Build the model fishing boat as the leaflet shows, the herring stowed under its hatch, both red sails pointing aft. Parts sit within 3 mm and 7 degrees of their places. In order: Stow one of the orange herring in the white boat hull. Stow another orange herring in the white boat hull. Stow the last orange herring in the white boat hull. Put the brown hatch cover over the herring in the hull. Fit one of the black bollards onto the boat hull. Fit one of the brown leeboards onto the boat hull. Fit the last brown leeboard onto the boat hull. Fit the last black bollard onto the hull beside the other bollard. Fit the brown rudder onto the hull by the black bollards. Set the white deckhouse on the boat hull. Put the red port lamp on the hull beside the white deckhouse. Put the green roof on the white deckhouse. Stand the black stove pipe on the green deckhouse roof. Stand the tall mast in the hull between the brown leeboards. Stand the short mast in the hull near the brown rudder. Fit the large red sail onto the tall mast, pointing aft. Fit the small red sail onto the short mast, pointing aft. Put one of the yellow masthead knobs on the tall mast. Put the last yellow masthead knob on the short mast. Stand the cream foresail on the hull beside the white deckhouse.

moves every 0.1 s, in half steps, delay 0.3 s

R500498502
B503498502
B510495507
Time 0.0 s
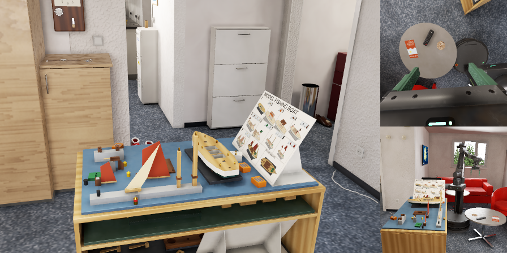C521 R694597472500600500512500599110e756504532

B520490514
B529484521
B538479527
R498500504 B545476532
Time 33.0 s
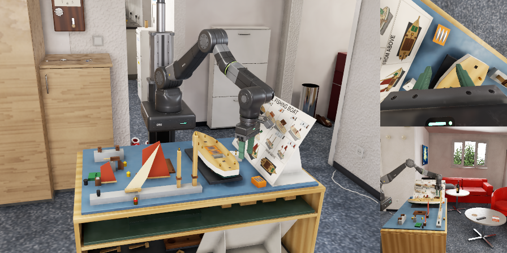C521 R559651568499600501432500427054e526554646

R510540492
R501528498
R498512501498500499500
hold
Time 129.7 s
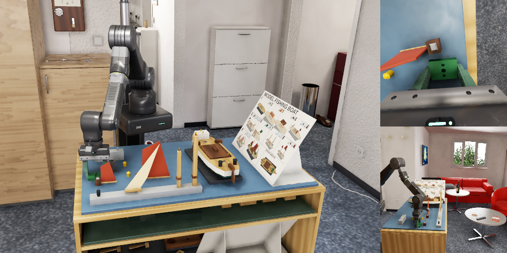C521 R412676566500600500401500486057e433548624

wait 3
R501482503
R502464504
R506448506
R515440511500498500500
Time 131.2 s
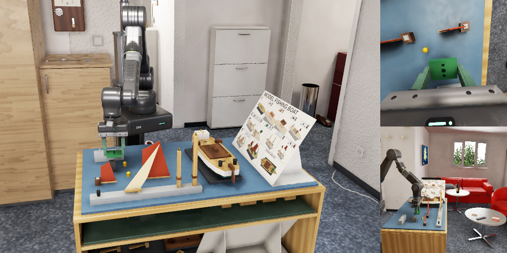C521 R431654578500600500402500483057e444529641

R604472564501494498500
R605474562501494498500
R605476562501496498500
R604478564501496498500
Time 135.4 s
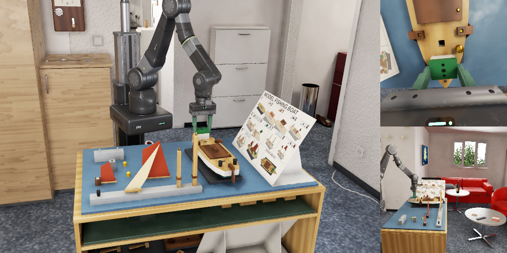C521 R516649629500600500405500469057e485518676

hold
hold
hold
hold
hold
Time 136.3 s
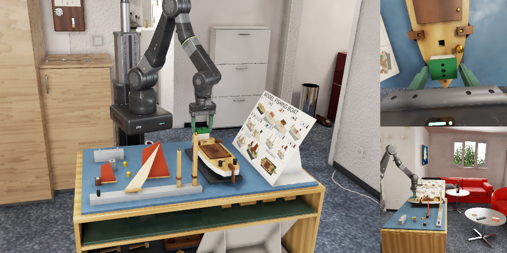C521 R516649629501600501405501469068e485518676

R455470486
R425476474
R402484462500502500500
R391490454
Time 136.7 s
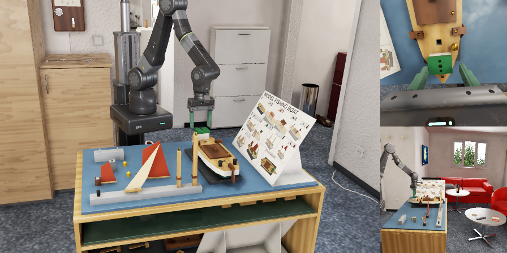C521 R513643628501600501405501469068e481515678

R387494445499502502500
R388498438
R391502433
R394506428499502502500
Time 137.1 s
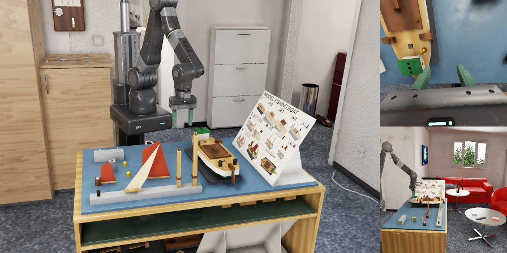C521 R492640619501600501405502470047e470512676

R399508422
R405508416499502502500
R411510410
R416512406499502502500
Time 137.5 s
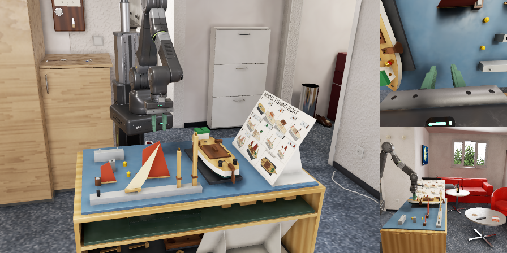C521 R468641603501600501404501471031e461513667

R421512400
R428514397
R434516393497502501500
R442516391
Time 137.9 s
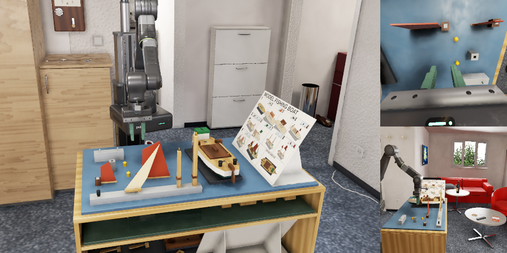C521 R451643586501600501404501472031e453520653

R449518388499502502500
R455522385
R460524388
R468526394497502501500
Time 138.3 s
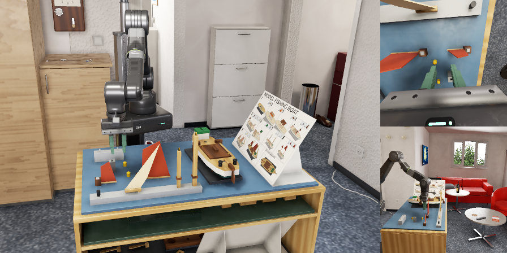C521 R434647558501600501404501473031e446533636

R477528406
R484530427
R491530451
R498528478
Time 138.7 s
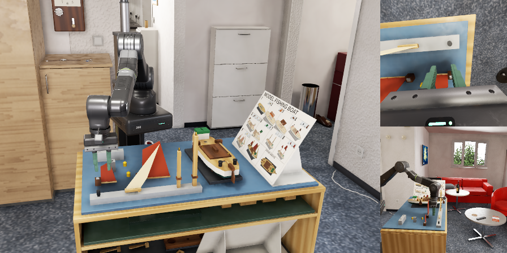C521 R426652534500600501403500474031e442555619

R502522497
R502510501
hold
R501498503
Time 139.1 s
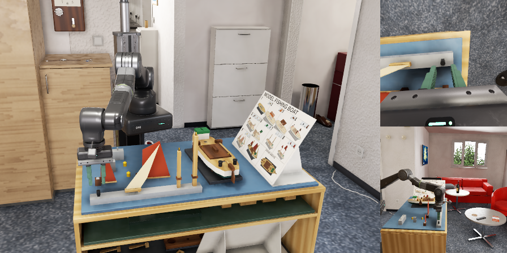C521 R424659524500600501403500474031e440572611

hold
hold
hold
hold
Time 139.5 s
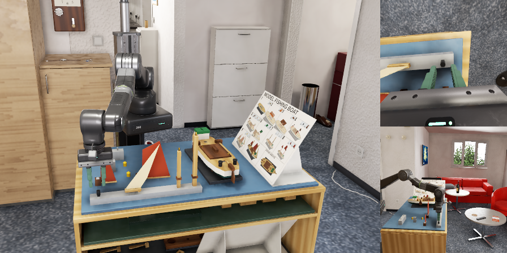C521 R424660524500600500403500474031e440573611

R502498504
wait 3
R502508501
R502520501498500499500
R503530502
R501532503
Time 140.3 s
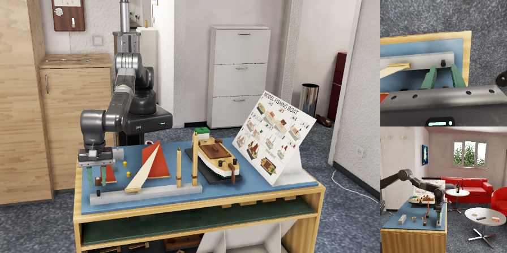C521 R424660524500600500403500474031e440573611

R501526503
R501516503
R501506503
hold
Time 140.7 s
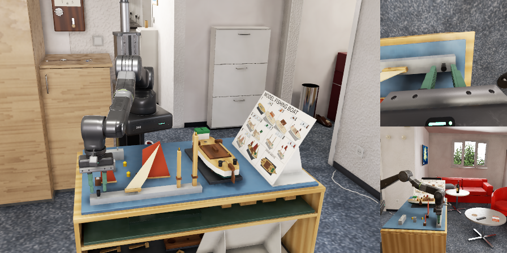C521 R424667524500600499403500474031e440576610

hold
R501498503500500500469
hold
hold
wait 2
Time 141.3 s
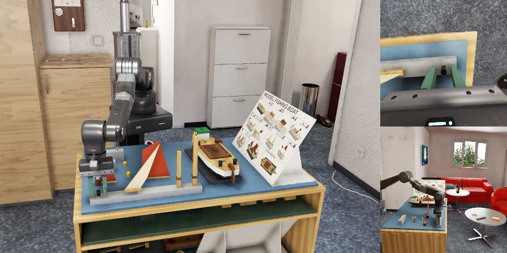C521 R424669524500600500403500474031e440577610

hold
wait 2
R501480503
R501464503
R502454508
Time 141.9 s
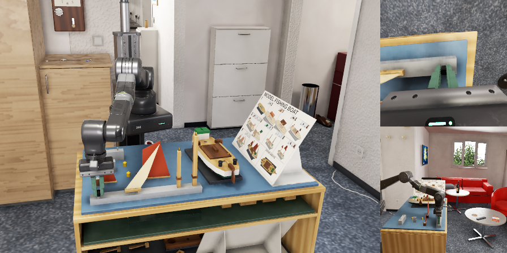C521 R424669524500600500403500474011e440577610

R503452518
R510452543
R517458572
R524458594
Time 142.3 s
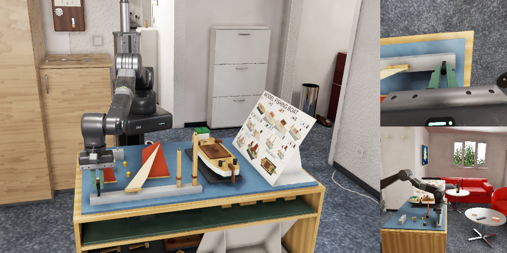C521 R425662525500600499403500474011e441573611

R531458607
R537462613502498501500
R543466614
R549468611
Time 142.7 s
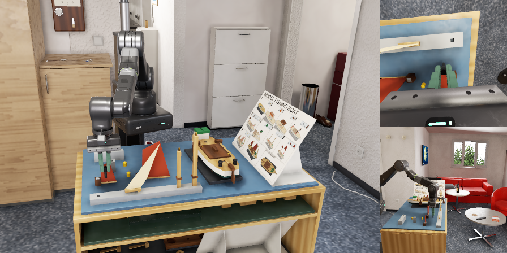C521 R429653542500600499403500474011e442553621

R555468610500498500500
R561470606
R565472604503498499500
R571474598503498499500
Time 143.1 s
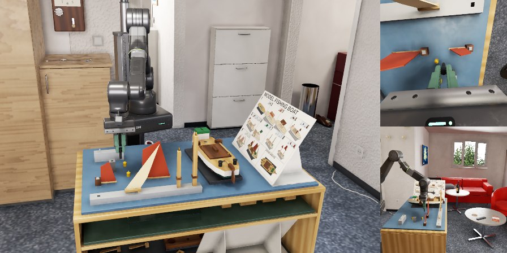C521 R439645566500600499404500473011e447532638

R577476595
R584476591
R588478587500498500500
R592480580
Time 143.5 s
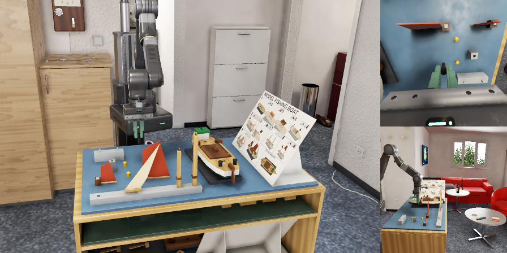C521 R454640589500600499404500472011e453519655

R597480576503498499500
R603484570
R606486565501498498500
R608488557
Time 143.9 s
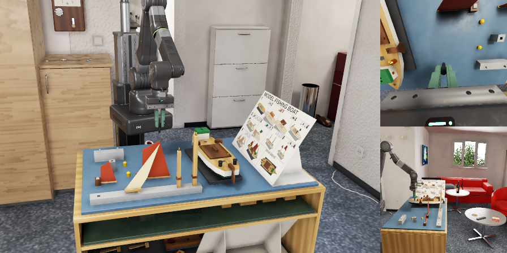C521 R471636605499600499404499471011e460512671

R608492552501498498500
R603498545
R590504535
R569512524
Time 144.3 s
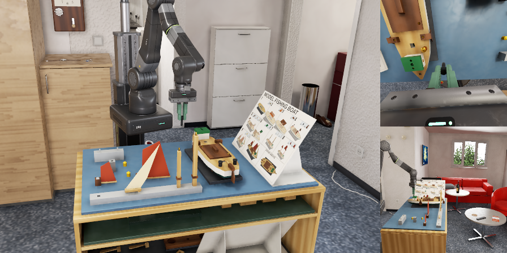C521 R497632621499600499405499470011e467509681

R549520514
R526524508
R508524502
R500514500
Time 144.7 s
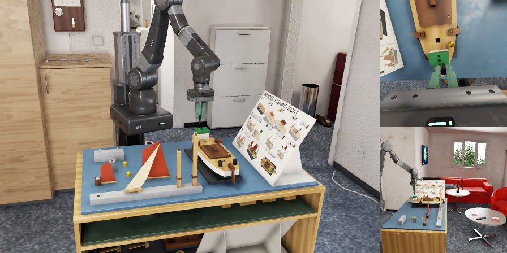C521 R515634629500600500405500469011e475511683

hold
hold
hold
hold
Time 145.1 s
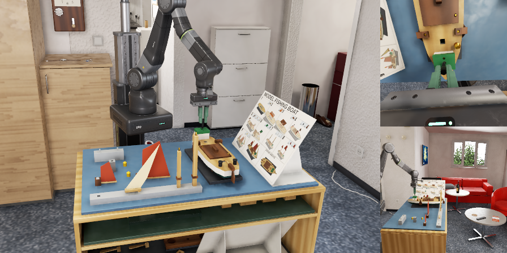C521 R517638629500600500405500469011e479513681

R497500501
R496500500
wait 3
R499500502
R498502503
R496504502
R497506501503500499500
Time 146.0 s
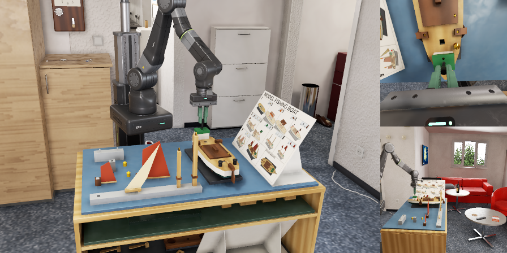C521 R517639629500600500405500469011e479513681

R499508502
R499508502500500500500
R497508501
R497508501
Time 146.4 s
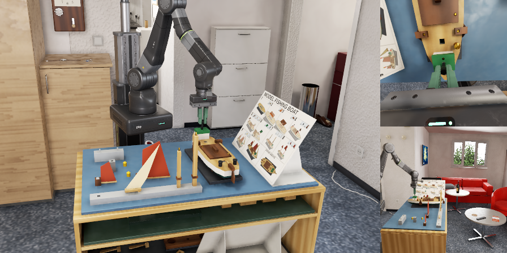C521 R517640629500600501405501469011e480514680

R497508501
R499506502
R499504502
hold
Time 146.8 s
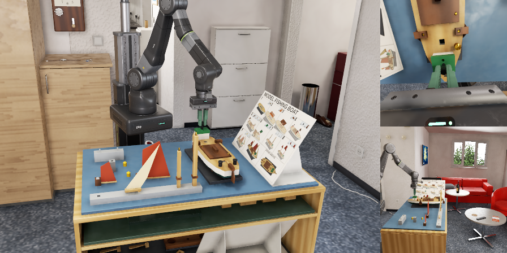C521 R517642629500600501405500469011e481515679

hold
R497500501500500500511
hold
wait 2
R499490502
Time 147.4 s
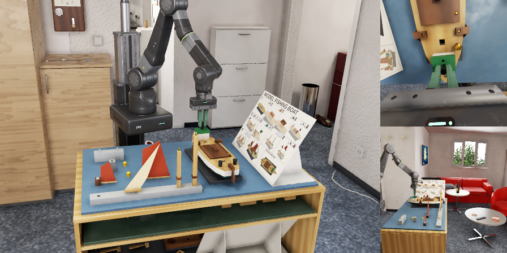C521 R517643629500600501405500469011e481515679

R499474502
R498458496500500500510
R496448486
R494442462
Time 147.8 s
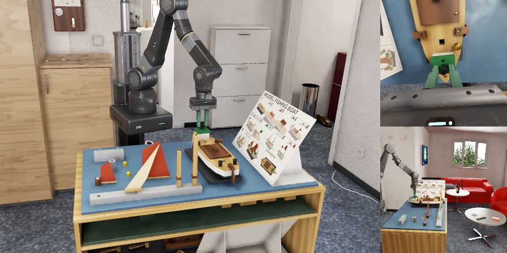C521 R517642629500600501405500469022e481515679

R490440432500502500500
R488442408
R488446396500502500500
R487450389
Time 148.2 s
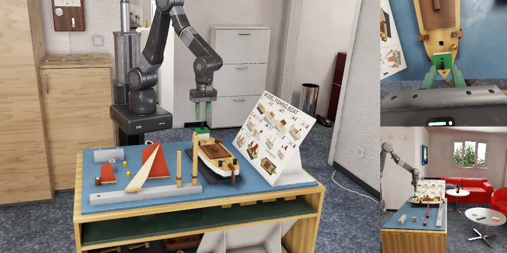C521 R516633626500600501405500469032e476512681

R487452386497502501500
R486458384
R486462384498502499500
R486464384500504500500
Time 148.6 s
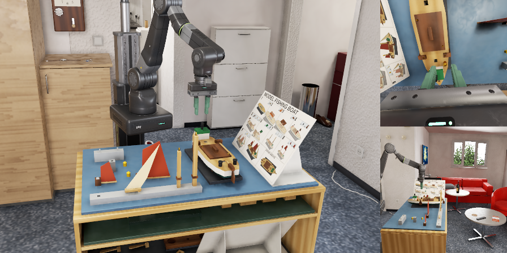C521 R514619602500600501404501471032e475515672

R484468383
R487476386497502501500
R487484394
R491496412498502499500
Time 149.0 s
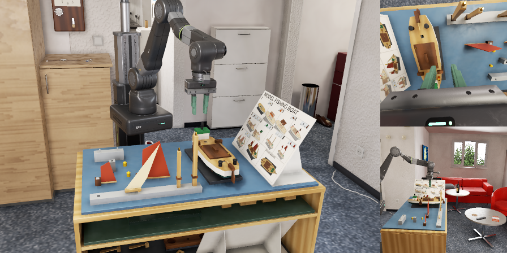C521 R511610576500600501404500473032e477524657

R492512433
R496522459
R498526483
R501520498
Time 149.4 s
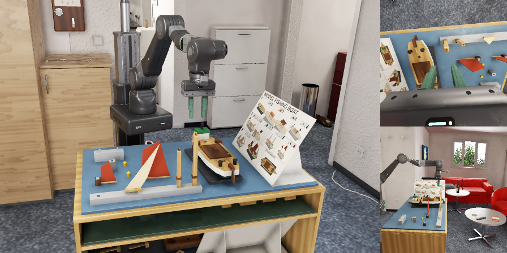C521 R508607552500600500403500474032e480540640

R501508503
hold
hold
hold
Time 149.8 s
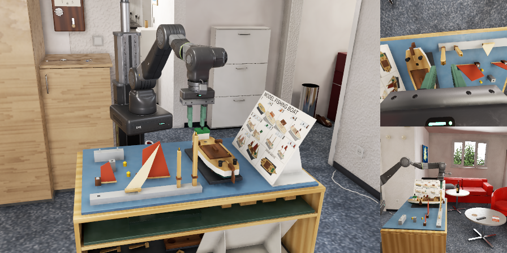C521 R508612546500600500403500474032e481546635

hold
hold
R500498504
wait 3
R499512502
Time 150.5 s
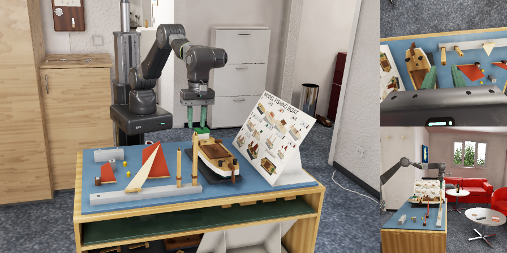C521 R508612546500600500403500474032e481546635

R499528502
R499540502
R499546502
R500548500
R499546502
